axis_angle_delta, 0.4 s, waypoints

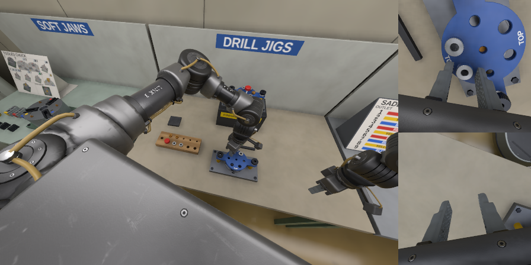R 441 -310 170, 0 0 -100, -73 68 -1, 40. L 484 28 97, -1 -1 -100, -95 30 0, 32. Base. Head 28 54. Camera 115 34 710, 52 28 -81, 47 -88 0

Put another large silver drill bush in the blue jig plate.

right position: 0.0 0.0 0.0
left position: -0.9 3.5 4.2; rotation: 0.78 -0.18 0.60 0.8
